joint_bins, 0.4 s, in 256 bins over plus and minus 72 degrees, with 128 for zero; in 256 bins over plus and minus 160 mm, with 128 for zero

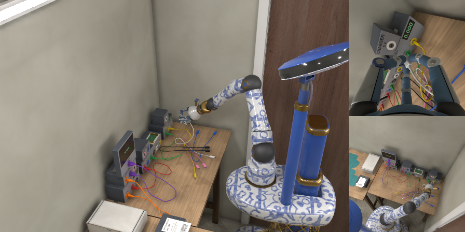R joints 72 33 30 110 -79 -15 -134, 546 -373 971, 78 -19 -60, -57 16 -80, 10, tips 0 -10 144, 13 6 145, -13 6 145. Torso joints 507. Base. Camera 140 1453 2189, 20 -82 -54, -98 -21 -4

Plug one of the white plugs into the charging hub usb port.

126 144 128 112 115 112 128 0 128 128 128 128 128 128 128 128 128 128 128 128 128
